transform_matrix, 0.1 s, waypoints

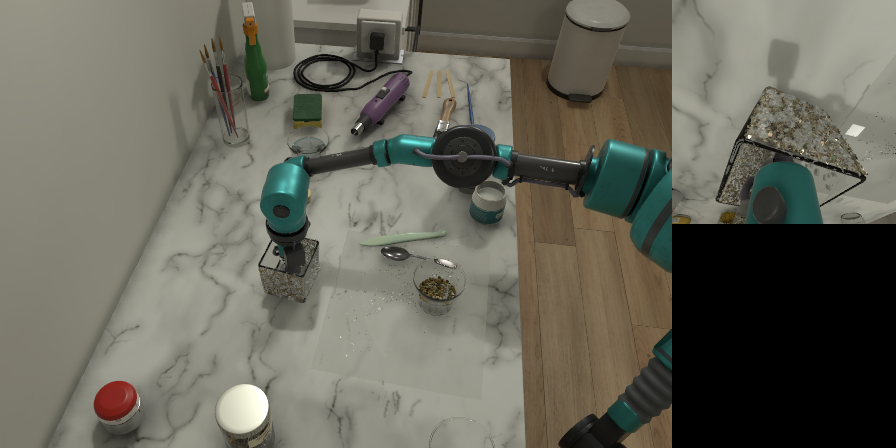R 478 -586 24, 1 0 -100, -97 25 -1, 40. Camera 795 19 885, -38 -56 -74, -81 58 -2
matrix: -0.252 -0.968 0.014 0.478 -0.968 0.252 0.001 -0.586 -0.004 -0.013 -1.000 0.024; gripper: 0.040

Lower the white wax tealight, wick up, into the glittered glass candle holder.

matrix: -0.250 -0.968 0.007 0.478 -0.968 0.250 -0.003 -0.586 0.001 -0.007 -1.000 0.022
